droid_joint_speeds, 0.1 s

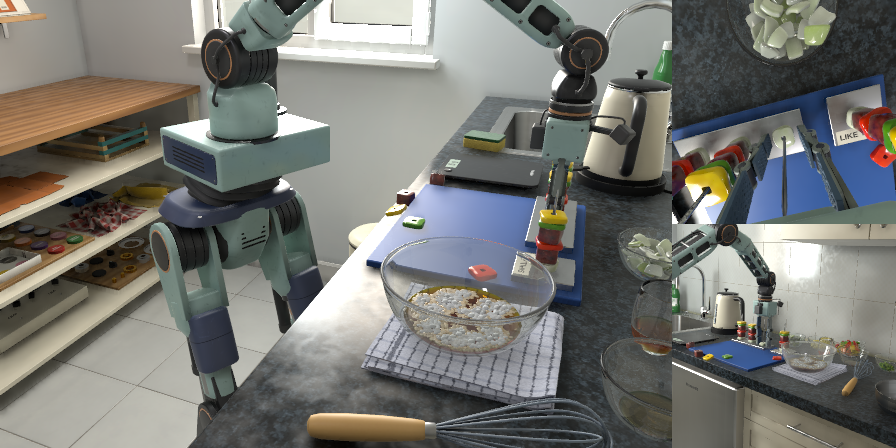R joints -9 49 25 81 -23 55 14, 562 241 46, 0 0 -100, 42 -91 0, 48. Torso joints 418. Base. Camera 966 -628 442, -67 62 -41, 68 73 0

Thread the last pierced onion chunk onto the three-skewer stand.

[0.09, -0.28, 0.03, 0.38, 0.04, -0.11, 0.03, 0.65, 0.002, 0.000, 0.000, 0.00]
